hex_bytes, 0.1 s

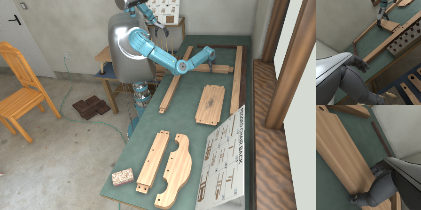R 334 876 1402, 25 97 -7, 26 0 97, 67, tips 27 8 124, 20 91 125, 2 90 125. L -59 728 1809, 0 100 0, -97 0 25, 80, tips 15 0 124, 21 -95 125, 4 -95 125. Base. Camera 896, -8 65 75, 99 13 0

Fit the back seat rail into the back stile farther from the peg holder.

7FE7FF81A80080080074980F6FB85A8028C982F7F18748118008008008008008002C3800800800800800800800800800800800800
